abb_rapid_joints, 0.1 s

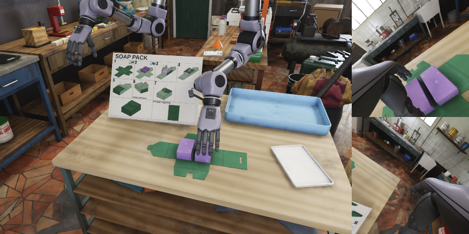R joints 12 3 108 17 -86 -21, 521 -239 1125, 0 0 -100, 90 43 0, 96, tips 15 -12 123, 26 105 124, 5 106 125, -16 106 122, -40 102 103. L joints -12 2 87 -25 -47 48, 389 342 918, 0 0 -100, -83 -56 0, 87, tips 16 3 124, 25 -100 125, 5 -100 126, -15 -99 122, -37 -92 108. Torso joints 714. Base. Camera 936 801 1467, -57 -63 -53, -74 68 -1
T_ROB_R: MoveAbsJ [12.0,2.6,107.9,17.3,-85.6,-21.1], vmax, fine, tool0;
T_ROB_R: g_MoveTo 96.0;
T_ROB_R: Set_thumb [15.0,-12.1,123.0];
T_ROB_R: Set_index [25.9,105.5,124.4];
T_ROB_R: Set_middle [5.0,106.4,125.3];
T_ROB_R: Set_ring [-16.1,106.2,121.7];
T_ROB_R: Set_little [-39.7,102.0,103.2];
T_ROB_L: MoveAbsJ [-12.3,2.4,87.4,-25.3,-46.8,48.3], vmax, fine, tool0;
T_ROB_L: g_MoveTo 87.5;
T_ROB_L: Set_thumb [15.9,2.7,124.5];
T_ROB_L: Set_index [25.4,-100.0,125.4];
T_ROB_L: Set_middle [5.0,-99.5,125.6];
T_ROB_L: Set_ring [-15.5,-99.2,122.0];
T_ROB_L: Set_little [-37.5,-91.7,108.1];
Set_torso [713.5];
Set_base [0.0,0.0,0.0];

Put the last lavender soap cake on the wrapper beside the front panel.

T_ROB_R: Set_thumb [15.0,-12.0,123.1];
T_ROB_R: Set_index [25.9,105.4,124.4];
T_ROB_R: Set_ring [-16.1,106.2,121.8];
T_ROB_L: MoveAbsJ [-13.1,2.5,92.9,-23.5,-51.2,45.7], vmax, fine, tool0;
T_ROB_L: g_MoveTo 96.0;
T_ROB_L: Set_thumb [15.1,12.8,123.4];
T_ROB_L: Set_index [26.3,-105.9,124.4];
T_ROB_L: Set_middle [5.0,-105.7,125.6];
T_ROB_L: Set_ring [-16.3,-104.8,121.9];
T_ROB_L: Set_little [-39.5,-101.9,103.5];
Set_base [-0.1,0.0,0.0];
